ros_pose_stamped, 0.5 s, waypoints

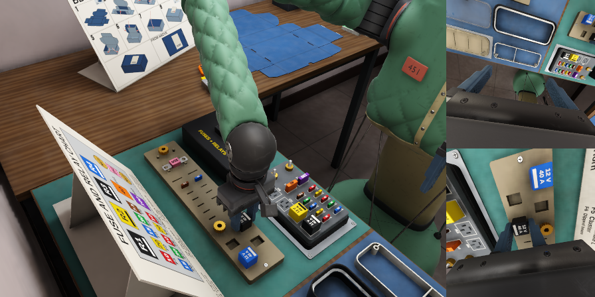R 750 -19 37, -1 0 -100, 100 -2 -1, 32. L 615 283 279, 0 0 -100, 0 -100 0, 110. Camera 1098 324 686, -47 -57 -68, -79 61 3
right_pose: {position: {x: 0.7497, y: -0.0193, z: 0.0374}, orientation: {x: -0.715, y: -0.699, z: 0.002, w: 0.002}}
right_gripper: {position: 0.0316}
left_pose: {position: {x: 0.6151, y: 0.2830, z: 0.2786}, orientation: {x: -1.000, y: -0.001, z: 0.001, w: 0.000}}
left_gripper: {position: 0.1100}

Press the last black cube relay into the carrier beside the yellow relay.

right_pose: {position: {x: 0.7496, y: -0.0198, z: 0.0492}, orientation: {x: -0.715, y: -0.699, z: 0.002, w: 0.002}}
right_gripper: {position: 0.0175}
left_pose: {position: {x: 0.6152, y: 0.2830, z: 0.2785}, orientation: {x: -1.000, y: -0.001, z: 0.001, w: 0.000}}
